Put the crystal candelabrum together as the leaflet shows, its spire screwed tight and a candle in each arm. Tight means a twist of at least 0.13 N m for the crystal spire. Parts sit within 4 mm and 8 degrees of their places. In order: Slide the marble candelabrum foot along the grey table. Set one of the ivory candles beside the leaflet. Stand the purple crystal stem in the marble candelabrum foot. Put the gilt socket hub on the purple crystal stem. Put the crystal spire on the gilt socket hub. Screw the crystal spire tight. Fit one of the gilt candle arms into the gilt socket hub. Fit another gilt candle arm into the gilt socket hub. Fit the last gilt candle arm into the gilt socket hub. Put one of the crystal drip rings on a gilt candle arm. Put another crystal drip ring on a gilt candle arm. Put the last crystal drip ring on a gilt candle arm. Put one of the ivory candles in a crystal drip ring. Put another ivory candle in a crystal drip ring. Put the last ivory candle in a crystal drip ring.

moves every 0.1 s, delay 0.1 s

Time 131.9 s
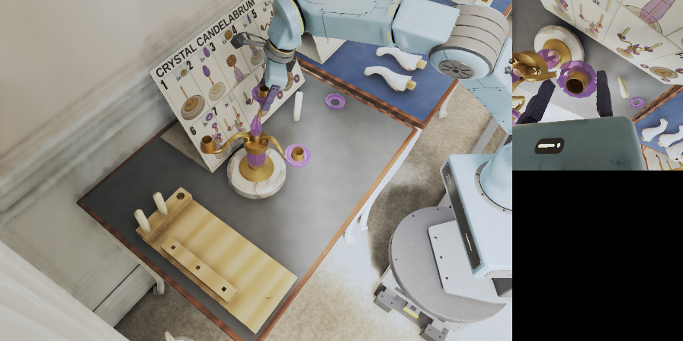C557 R503675431469595495496504600069e586610390

hold
hold
hold
R500491501
R501483502
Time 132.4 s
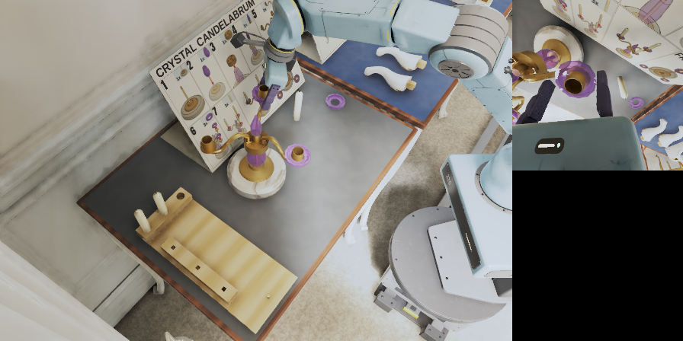C557 R503675431469595495496504600069e586610390

R508482505500502500500
R517491510500503500503
R528506517501505501500
R536521522501507502500
R541528524501508502500
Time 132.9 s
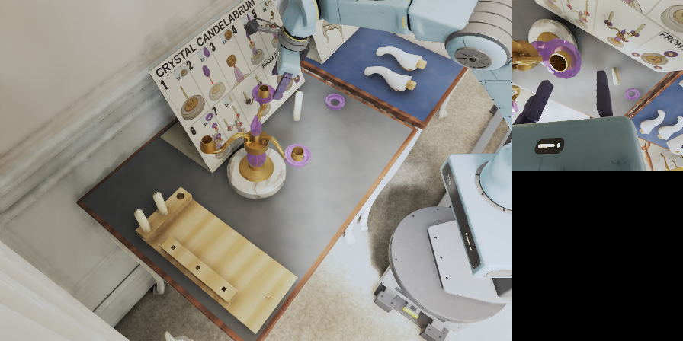C557 R515673439467594499503503600072e593603390

R542527525501508502500
R542528526501507502500
R541528525501507501500
R542528525501508501500
R541527524501508502500
